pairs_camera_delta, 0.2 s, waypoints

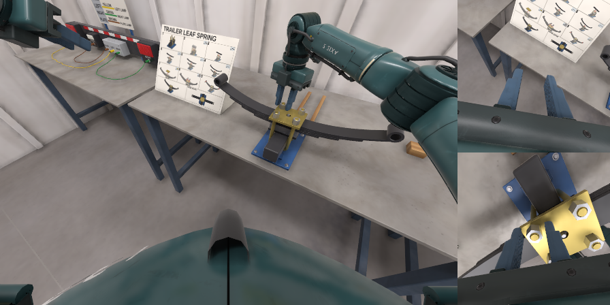R 182 -162 584, -1 69 73, 63 57 -53, 32. L -335 -239 385, 14 -11 98, 98 14 -12, 32. Base. Head 0 48. Camera 477, 0 -67 -74

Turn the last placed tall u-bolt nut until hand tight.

R: position x=+0 y=+0 z=+0 rotation rx=-0.1 ry=+0.0 rz=-0.1 grip=+1 | base forward=+0 left=+0 turn_left=+0.0 | head pan=+0.0 tilt=-0.1
